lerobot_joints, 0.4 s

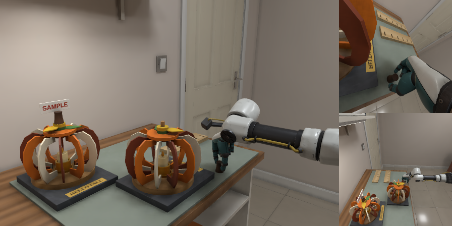R joints 9 45 77 19 -61 45, 444 -611 37, 0 0 -100, 67 -74 0, 21, tips 15 22 124, 15 72 125, 6 44 74, -10 40 66, -21 39 60. Torso joints 449. Base. Camera 185 182 422, 48 -84 -25, -87 -50 1
{"j1.pos": 8.8, "j2.pos": 44.7, "j3.pos": 76.6, "j4.pos": 18.6, "j5.pos": -61.0, "j6.pos": 45.0, "grip.pos": 22, "thumb_x.pos": 15.0, "thumb_y.pos": 22.0, "thumb_z.pos": 124.1, "index_x.pos": 15.2, "index_y.pos": 72.1, "index_z.pos": 125.3, "middle_x.pos": 6.4, "middle_y.pos": 43.5, "middle_z.pos": 74.2, "ring_x.pos": -9.6, "ring_y.pos": 39.9, "ring_z.pos": 66.3, "little_x.pos": -21.3, "little_y.pos": 39.0, "little_z.pos": 60.0, "t1.pos": 449.5, "forward.pos": 0.0, "left.pos": 0.0, "turn_left.pos": 0.0}

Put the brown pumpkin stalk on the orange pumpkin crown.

{"j1.pos": 8.8, "j2.pos": 44.5, "j3.pos": 76.2, "j4.pos": 18.4, "j5.pos": -60.6, "j6.pos": 45.0, "grip.pos": 15, "thumb_x.pos": 15.0, "thumb_y.pos": 27.0, "thumb_z.pos": 124.1, "index_x.pos": 15.2, "index_y.pos": 68.1, "index_z.pos": 125.3, "middle_x.pos": 6.5, "middle_y.pos": 43.6, "middle_z.pos": 74.5, "ring_x.pos": -9.7, "ring_y.pos": 39.9, "ring_z.pos": 66.4, "little_x.pos": -21.1, "little_y.pos": 39.1, "little_z.pos": 60.1, "t1.pos": 449.5, "forward.pos": -0.1, "left.pos": -0.1, "turn_left.pos": 0.0}
